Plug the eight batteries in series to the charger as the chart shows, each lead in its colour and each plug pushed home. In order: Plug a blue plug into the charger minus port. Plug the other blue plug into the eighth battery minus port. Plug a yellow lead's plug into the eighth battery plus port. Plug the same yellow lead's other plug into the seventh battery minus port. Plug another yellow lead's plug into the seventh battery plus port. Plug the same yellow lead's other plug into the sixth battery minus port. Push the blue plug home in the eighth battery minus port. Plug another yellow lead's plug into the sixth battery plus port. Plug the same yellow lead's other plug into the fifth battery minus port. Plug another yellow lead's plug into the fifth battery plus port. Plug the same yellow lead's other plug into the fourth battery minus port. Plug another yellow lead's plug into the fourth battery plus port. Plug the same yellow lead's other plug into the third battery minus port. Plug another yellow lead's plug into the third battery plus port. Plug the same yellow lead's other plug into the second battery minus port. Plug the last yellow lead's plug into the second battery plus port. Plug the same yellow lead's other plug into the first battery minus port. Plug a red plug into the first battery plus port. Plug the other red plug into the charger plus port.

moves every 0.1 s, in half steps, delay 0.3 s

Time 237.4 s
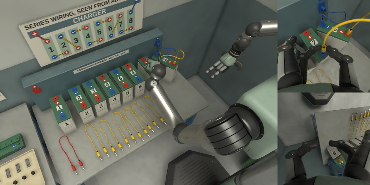C555 R625733451472594483419467451024t500478629i523603629m500520630r477601630e714642451 L533732467507563578598510483009t500514644i523422645m500488646r477422645e557725349

hold
L495512493504504501500
L493526490509506502500
L495528490
L498524493
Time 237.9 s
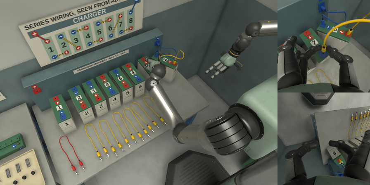C555 R625733451472594483419467451024t500478629i523603629m500520630r477602629e714642451 L533732467507563578598510483009t500514644i523422645m500488646r477423645e557725349

L497524497
L496526499
L496530499
L494534497
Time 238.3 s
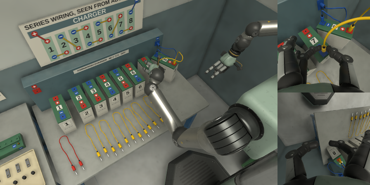C555 R624733450472594483419467451024t500478629i523603629m500520630r477602629e714642451 L532738466508560580597512481009t500514644i523422645m500488646r477423645e556727344

L496536496
L497538494500500500500
L497528497
hold
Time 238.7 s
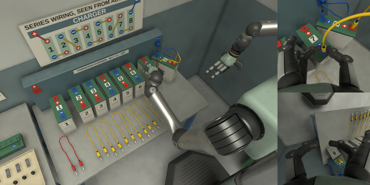C555 R625733450472594483419467451024t500478629i523603629m500520630r477602629e714642451 L531743467508559580597512481009t500514644i523422645m500488646r477423645e556728343

hold
R481508488 L498510496t500484493m500526487
R459520476501498499500 L498502496t500494498m500509497
R441530464503496497500 L500502497t500501500m500501500
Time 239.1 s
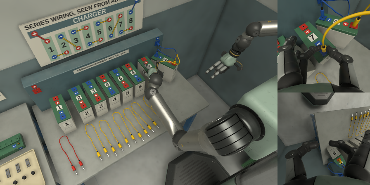C555 R625733450472594483419467451024t500478629i523603629m500520630r477602629e714642452 L531746467509558581597512481009t500514644i523422645m500488646r477423645e556728341

R427538455504498496500 L498500493m500500499
R419544447504498496500e394514535 L498490479t500501500m500500499
R413546444503496497500 L499476463t500501500m500500499
R411546443503496497500 L508464447t500503500i500498499m500497500r500498499
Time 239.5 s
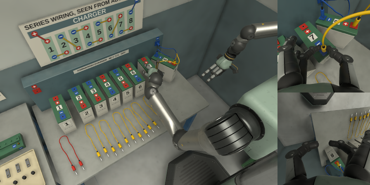C555 R617737446473595483420468450024t500478629i523603629m500520630r477602629e706643456 L531745467508559580597512481011t500515644i523422645m500486647r477423645e556728341

R413548441503496497500 L517460437i500488493m500497500r500487493
R413550441504496498500e374534501 L530462427t500506500i500483491m500494500r500483491
R410550441504496498500 L535470418500502497500t500509500i500484490m500492500r500482489
R413548444503496497500 L515500416501506496500i500486490m500492500r500487491
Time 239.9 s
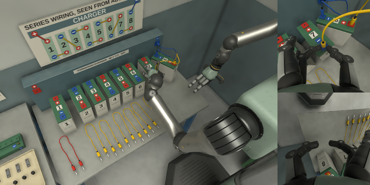C555 R599747435477596484420472447024t500478629i523603629m500520630r477602629e682648462 L532741460508559580597512481013t500516644i523422645m500485646r477423645e558730338

R413548444504496496500 L486534418505508494500i500494495r500494495e470508420
R410548444504496496500 L452560431505510494500i500496497r500493494e450502418
R411548443503496497500 L427570443505510494500r500496496
R413550444503496497500 L423570453505508494500i500496497r500497497
